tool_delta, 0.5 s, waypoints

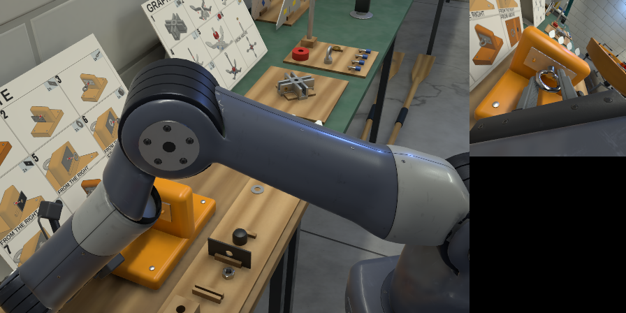R -176 587 623, 41 22 88, 67 -73 -12, 35. Base. Camera 666, 0 59 80, 100 1 0

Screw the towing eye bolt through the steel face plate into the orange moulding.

R499500501500500518498
